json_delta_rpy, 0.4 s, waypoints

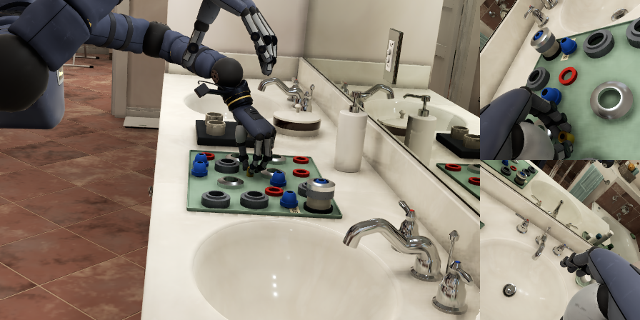R 391 -420 335, 0 0 -100, 98 -20 0, 96, tips 15 -12 123, 21 106 124, 4 106 125, -13 107 122, -28 104 102. L 545 24 28, 0 0 -100, -60 80 0, 9, tips 15 -35 124, 24 -58 126, 6 -59 125, -10 -40 66, -21 -39 59. Base. Camera 202 -1426 497, 21 93 -29, 98 -19 8

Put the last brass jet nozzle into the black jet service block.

{"right": {"position": {"x": 0.3, "y": 0.5, "z": 0.1}, "rotation": {"roll": -0.1, "pitch": 0.0, "yaw": 0.3}}, "left": {"position": {"x": 1.5, "y": 7.9, "z": 12.0}, "rotation": {"roll": -0.2, "pitch": -0.1, "yaw": 0.2}, "grip": 0.00, "thumb": {"thumb_x": 0.8, "thumb_y": -9.9, "thumb_z": -3.4}, "index": {"index_x": -1.0, "index_y": 6.5, "index_z": -2.0}, "middle": {"middle_x": -0.1, "middle_y": 5.1, "middle_z": -2.1}, "ring": {"ring_x": 0.0, "ring_y": 0.0, "ring_z": -4.3}, "little": {"little_x": 0.9, "little_y": -0.5, "little_z": -4.2}}, "base": {"forward": -0.1, "left": 0.0, "turn_left": 0.0}}
